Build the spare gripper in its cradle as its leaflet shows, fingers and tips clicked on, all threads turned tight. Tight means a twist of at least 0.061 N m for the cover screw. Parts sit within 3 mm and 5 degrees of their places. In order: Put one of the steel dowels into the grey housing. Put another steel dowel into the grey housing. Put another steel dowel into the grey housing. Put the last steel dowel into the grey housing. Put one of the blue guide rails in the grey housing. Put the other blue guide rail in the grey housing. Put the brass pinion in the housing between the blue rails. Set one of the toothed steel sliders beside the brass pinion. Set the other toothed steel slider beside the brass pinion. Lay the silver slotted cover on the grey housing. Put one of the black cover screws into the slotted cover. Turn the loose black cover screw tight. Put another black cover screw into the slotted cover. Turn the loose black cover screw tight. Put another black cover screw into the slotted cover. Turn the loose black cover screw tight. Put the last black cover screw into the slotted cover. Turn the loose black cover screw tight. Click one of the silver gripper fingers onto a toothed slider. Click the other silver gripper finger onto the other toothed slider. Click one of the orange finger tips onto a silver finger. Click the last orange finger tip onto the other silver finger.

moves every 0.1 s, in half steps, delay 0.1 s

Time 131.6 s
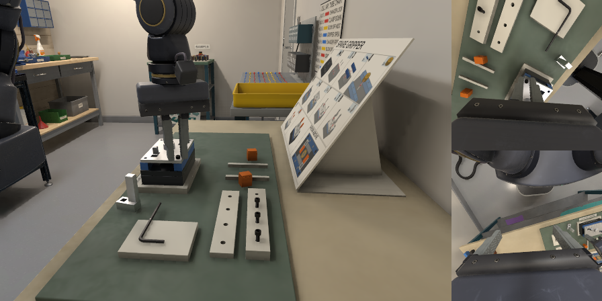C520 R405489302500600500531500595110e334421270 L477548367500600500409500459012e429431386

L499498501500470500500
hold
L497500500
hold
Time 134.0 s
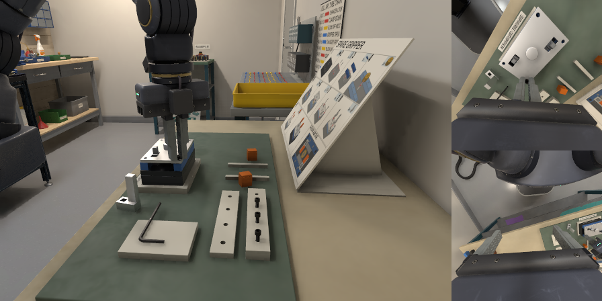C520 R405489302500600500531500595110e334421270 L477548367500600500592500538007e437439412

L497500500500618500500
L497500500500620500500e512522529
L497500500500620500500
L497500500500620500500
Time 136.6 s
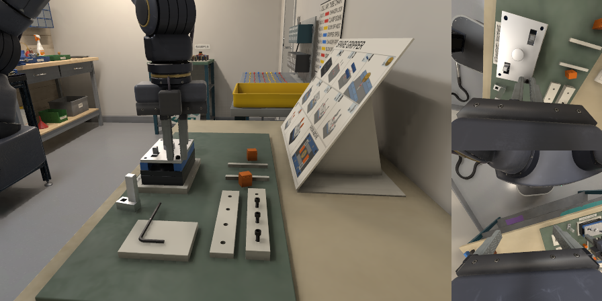C520 R405489302500600500531500595110e334421270 L477548367500600500599500517012e437440413

L499498501500380500500
L499498501500382500500
L497498500500382500500
L499498499500380500500
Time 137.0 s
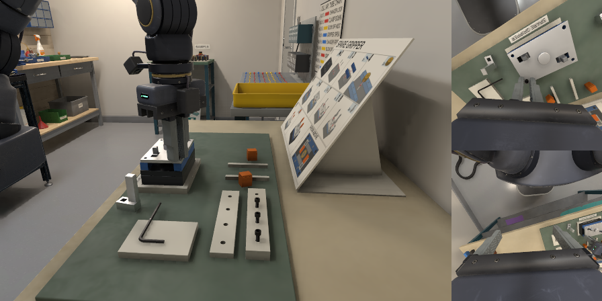C520 R405489302500600500531500595110e334422270 L477548367500600500553500585012e435437407

L499500501500382500500
L499500501500380500500e493490475
L497498500500380500500
L496498502500380500500
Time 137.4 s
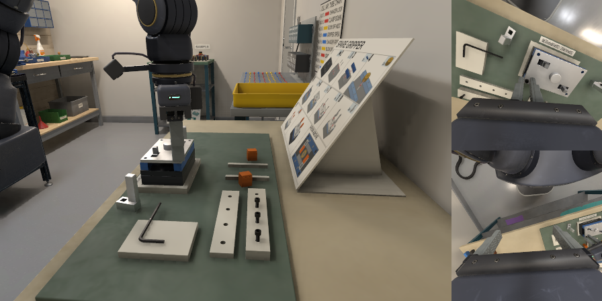C520 R405489302500600500531500595110e334421270 L477548367500600500460500592012e433433400

L497498503500382500500
L499500501500382500500
L497500500501380499500
L497498500501382499500
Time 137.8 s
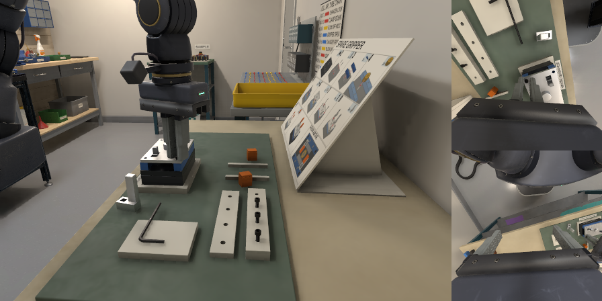C520 R405489302500600500531500595110e334421270 L477548367500600500409500541012e431432395

L497498500500380500500
L497498500500380500500e490496467
L497498500500390500488
L499498501500426500500
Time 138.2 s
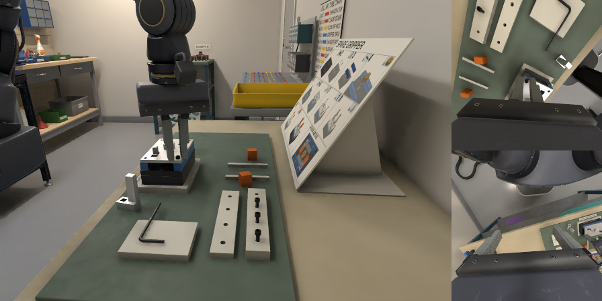C520 R405489302500600500531500595110e334421270 L477548367500600500413500450012e428430385

L499498501500472500500
hold
hold
hold
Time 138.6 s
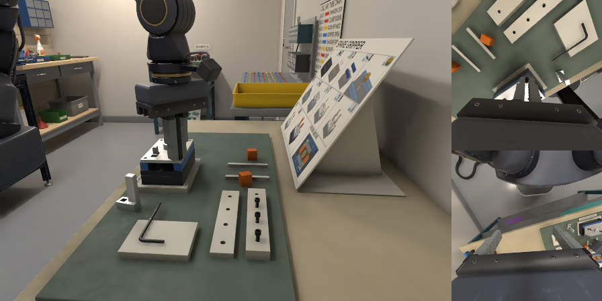C520 R405489302500600500531500595110e334421270 L477548367500600500426500432007e428430384

L497500500500508500500
L497500500500546500500
L497500500500590500500
L499500501500614500500
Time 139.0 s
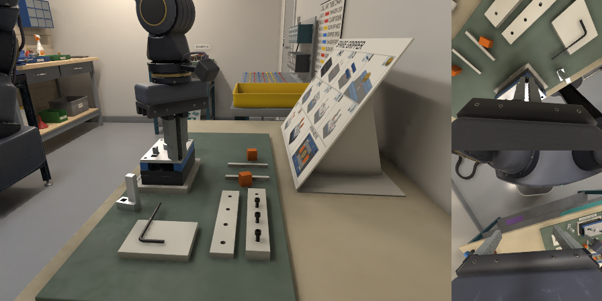C520 R405489302500600500531500595110e334421270 L477548367500600500419500442007e428430385

L497500500500620500500
L497500500500620500500
L497500500499620501500
L497500500499618501500
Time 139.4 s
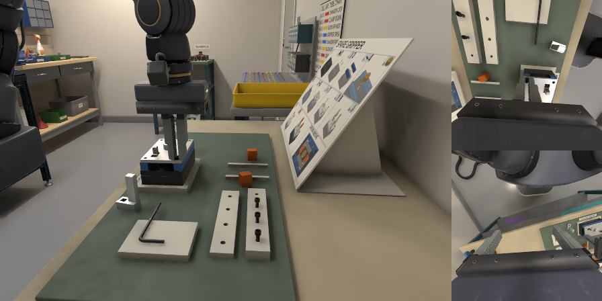C520 R405489302500600500531500595110e334421270 L477548367501600501405500531007e431432394

L497500500499618501500e515512540
L497500500500620500500
L497500500500620500500
L497500500500620500500
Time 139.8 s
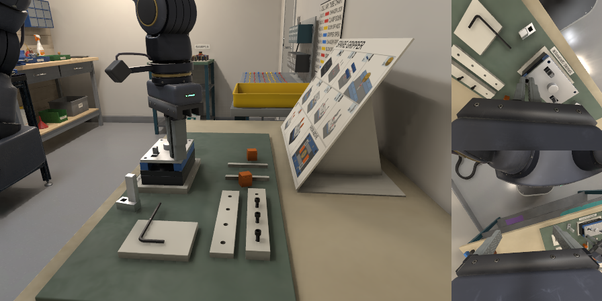C520 R405489302500600500531500595110e334421270 L477548367500600500451500587007e433433400

L497500500501618501500
L497500500501620501500
L497500500501620501500
L497500500500620500500e513518533
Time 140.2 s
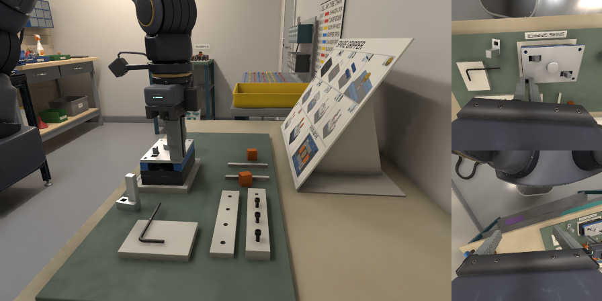C520 R405489302500600500531500595110e334421270 L477548367500600500542500591007e435436407

L497500500500620500500
L497500500500618500500
L497500500500620500500
L497500500500620500500
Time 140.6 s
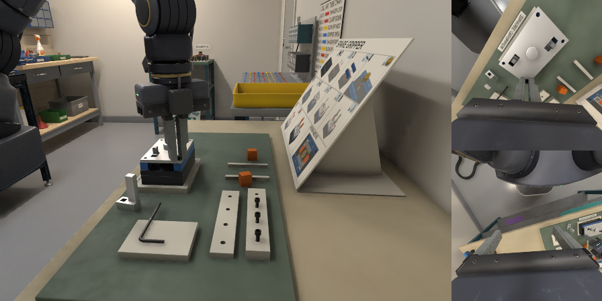C520 R405489302500600500531500595110e334421270 L477548367500600500592499539007e437439412

L497500500500620500500
L497500500500620500500
L497500500501620501500e512524529
L497500500500620500500
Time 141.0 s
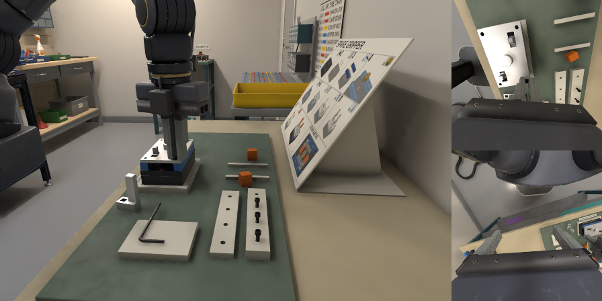C520 R405489302500600500531500595110e334421270 L477548367500600500590500456008e439442417

L497500500500620500500
L497500500500622500500
L497500500500612500500
L499500501500572500500
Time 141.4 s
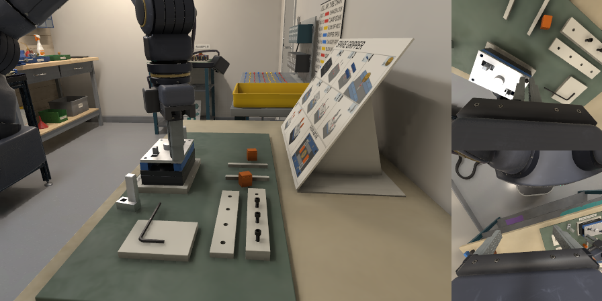C520 R405489302500600500531500595110e334422270 L477548367500600500517500401008e441448423

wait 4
L497498500500500500510
L497498500500500500508
hold
hold
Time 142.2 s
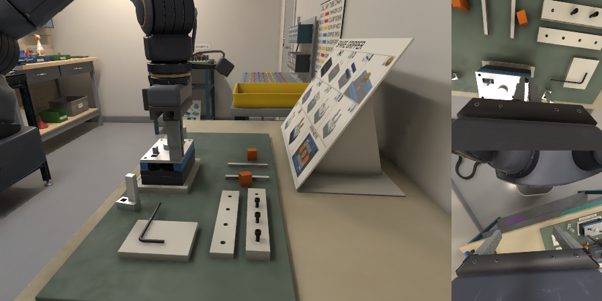C520 R405489302500600500531500595110e334421270 L477548367500600500494500400007e441449424

hold
L500500500
L500500500
hold
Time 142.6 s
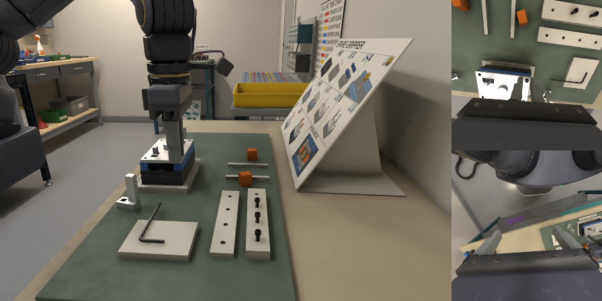C520 R405489302500600500531500595110e334421270 L477548367500600500494500400015e441449424

hold
L499486499500498500500
L501474499500492500505
L511472491500470500500
L522480485500446500500
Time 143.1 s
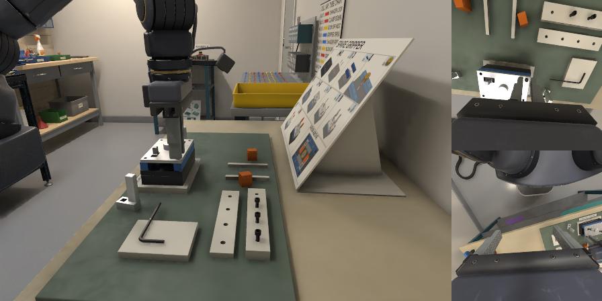C520 R405489302500600500531500595110e334421270 L477545367500600500498500400015e440447423

L533488478500420500500e514502472
L538492475500406500500e518506468
L541494472500398500500
L542496471501396499500
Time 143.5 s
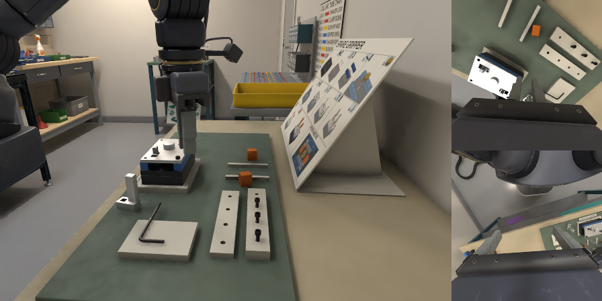C520 R405489302500600500531500595110e334421270 L483543363499600500545500410020e443447419

L539498471501398499500
L542498471501396499500
L541498472499396499500
L541498472499398499500
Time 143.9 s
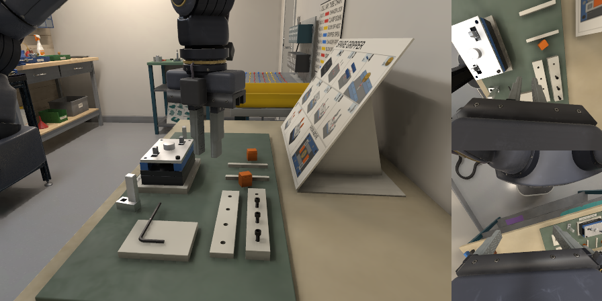C520 R405489302500600500531500595110e334421270 L492543357500600501593501464020e446448409

L541500472500398500500
L541502472500398500500e519520455
L541508472500398500500
L540512474501400499500
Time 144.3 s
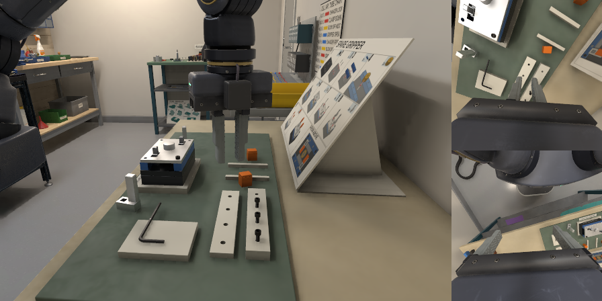C520 R405489302500600500531500595110e334421270 L501543351499600500594500535020e449451399

L535516475501412499500
L529520480500426497500
L519524488499452499500
L509524492499472499500
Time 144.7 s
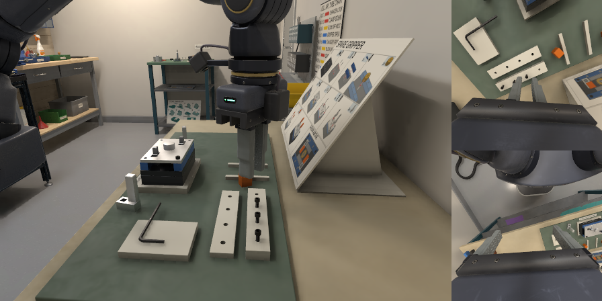C520 R405489302500600500531500595110e334421270 L509546346500600500555500583020e452456390

L501516499
L500504500
L499498501500500500500
hold
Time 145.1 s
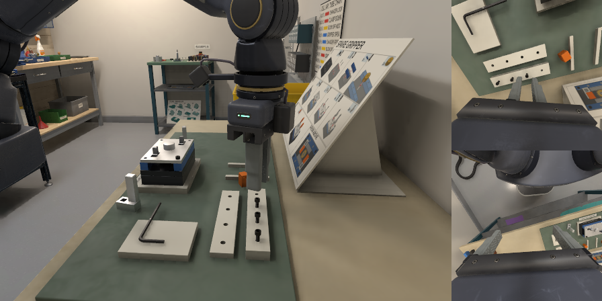C520 R405489302500600500531500595110e334421270 L510550345500600500544500590020e453458388

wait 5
L497514500
L497528500
L499536501
L499530501
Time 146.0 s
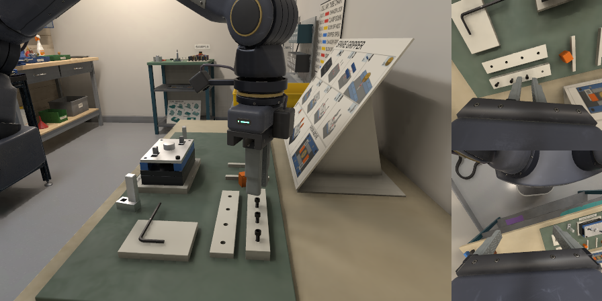C520 R405489302500600500531500595110e334421270 L510553345500600500544500590020e454459388

L499518501
hold
hold
L497498500500500500480
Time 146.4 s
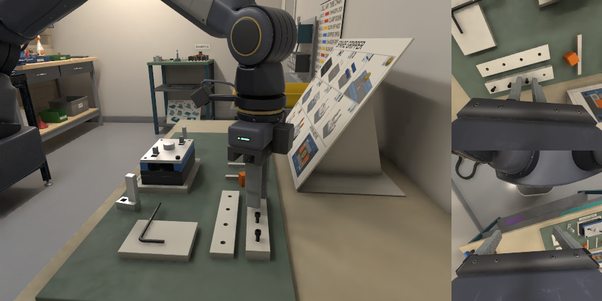C520 R405489302500600500531500595110e334421270 L510557345500600500544500590020e455461387

hold
hold
hold
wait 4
L499486501
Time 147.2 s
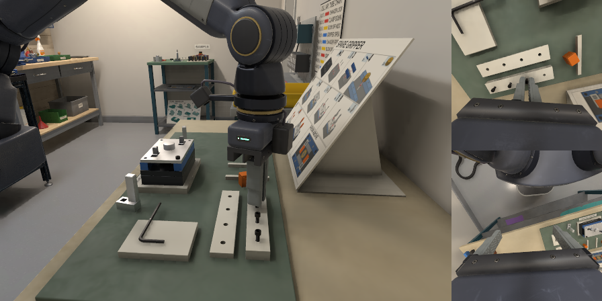C520 R405489302500600500531500595110e334421270 L510557345500600500544500590007e455461387

L499474501
L500458500
L496448502500498500500
L488440511500482500500
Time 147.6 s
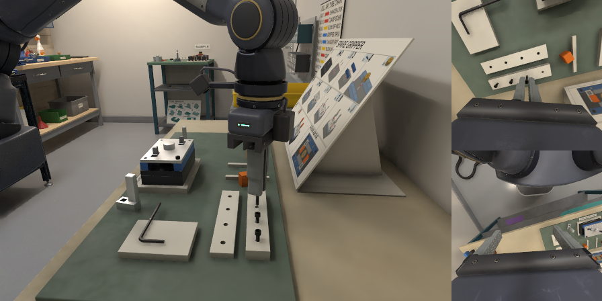C520 R405489302500600500531500595110e334421270 L510552345500600500544500590007e454459388

L477442523500460500500
L464456538500434500500e468448527
L452472548500414500500e462446531
L447486557500402500500
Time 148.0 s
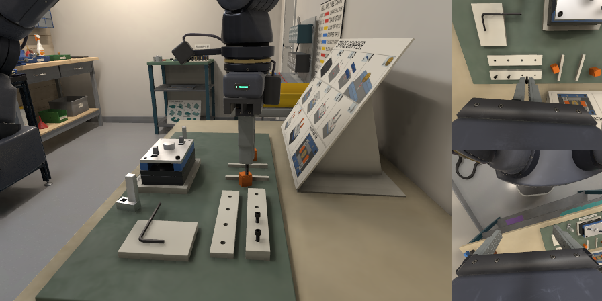C520 R405489302500600500531500595110e334421270 L505542351500600500511500599007e448450391

L447492557500398500500
L444496557500396500500
L444498557499398501500
L444498557499398501500
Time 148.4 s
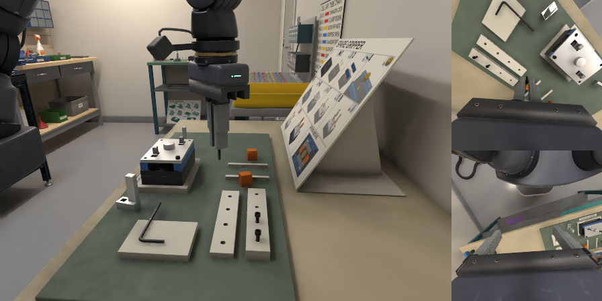C520 R405489302500600500531500595110e334421270 L492540364501600500436501577007e437437397

L447498557501396501500
L445498556501398501500
L445498556500398500500
L444498557500396500500
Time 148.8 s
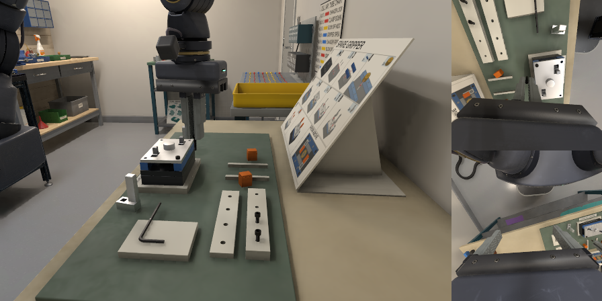C520 R405489302500600500531500595110e334421270 L483540374500600500403500524007e430431398

L444498557500398500500
L447498557500398500500e458476517
L447498557500400500500
L453500550500410500500
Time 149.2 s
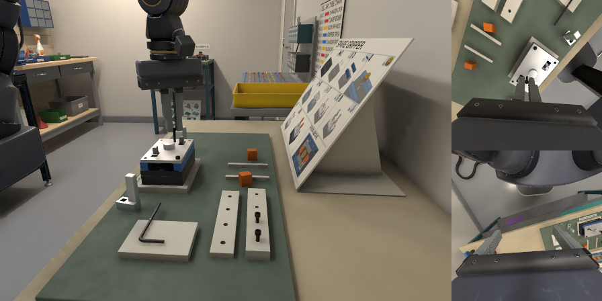C520 R405489302500600500531500595110e334421270 L471540387500600500416500446007e419424402

L459500541501426501500
L472498529501448501500
L481498518500468500500
L491498508500486500500
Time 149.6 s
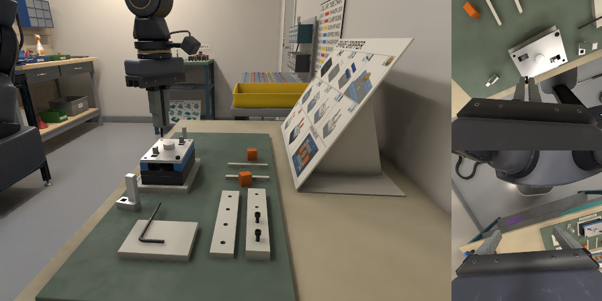C520 R405489302500600500531500595110e335421270 L465540393500600500443500418007e415423403

hold
hold
hold
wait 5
L499504501
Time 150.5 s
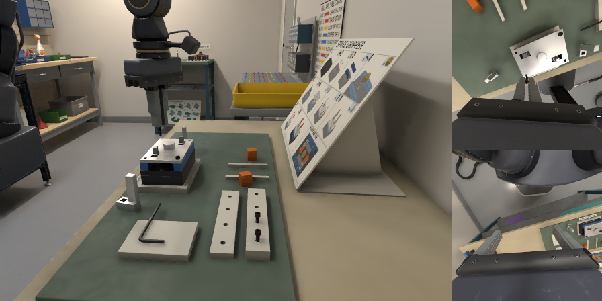C520 R405489302500600500531500595110e334421270 L464540393500600500446500416007e414422403

L499510501
L499512501
L497510500
L497508500
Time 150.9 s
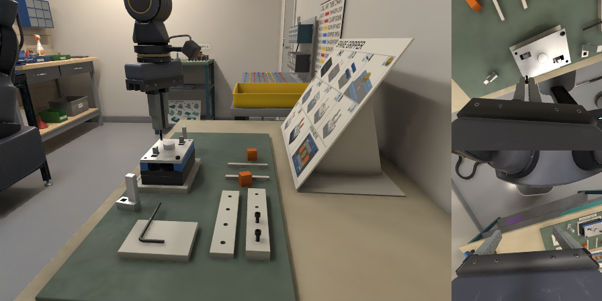C520 R405489302500600500531500595110e334421270 L465542393500600500446500416007e416423402

L497508500
hold
hold
hold
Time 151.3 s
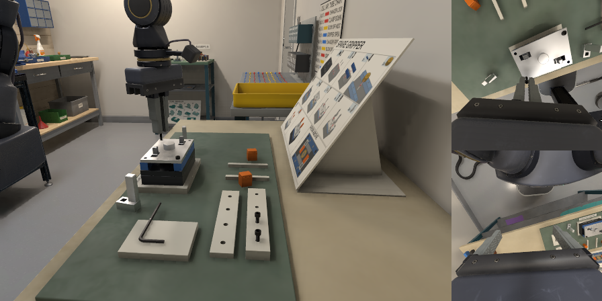C520 R405489302500600500531500595110e334421270 L465544393500600500446500416007e417423402

L497506500
L497516500500498500500
L497520500
L499516501500508500500
L499508501500548500500
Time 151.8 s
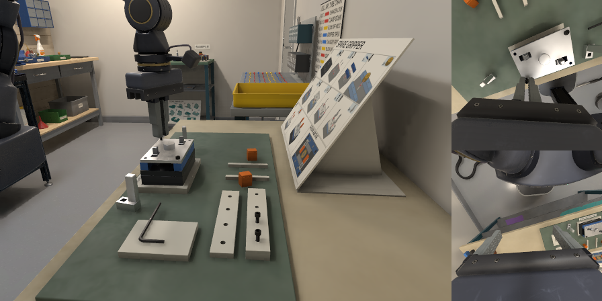C520 R405489302500600500531500595110e334421270 L464547393500600500446500416007e419425400

L497504500500590500500
L497500500500614500500
L497500500500620500500
L497500500500620500500
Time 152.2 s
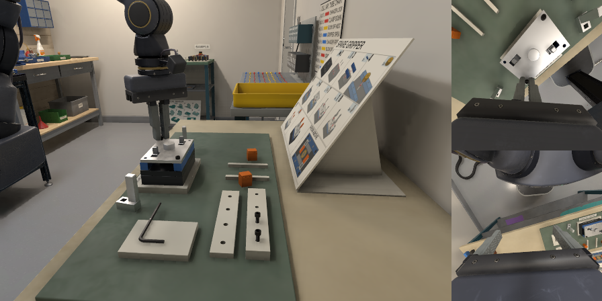C520 R405489302500600500531500595110e334421270 L464547393500600500411500454007e420425404

L497500500500618500500
L497500500500622500500
L497500500499620501500e504510535
L499500501499618501500
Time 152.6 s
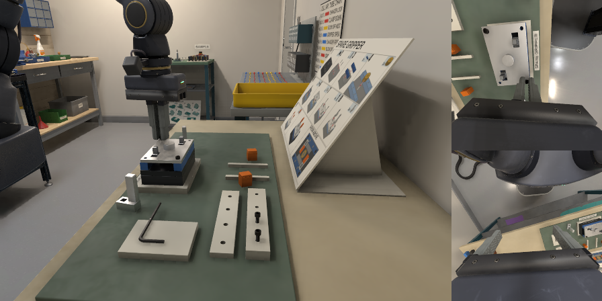C520 R405489302500600500531500595110e334421270 L464547393500600500407500536007e420426410

L499500501500618500500
L499500501500618500500
L499500501500622500500
L499500501500622500500
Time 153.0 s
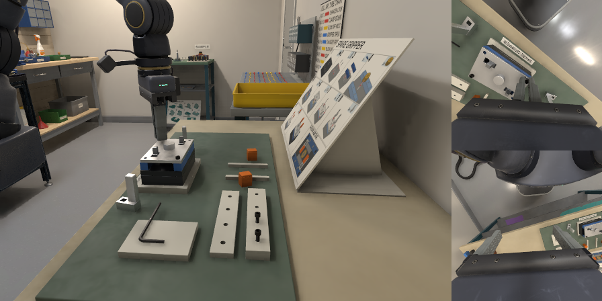C520 R405489302500600500531500595110e334421270 L464548393500600500476500597007e421428417

L500500500500618500500
L500500500500620500500
L499500499499620499500
L499500499499618499500
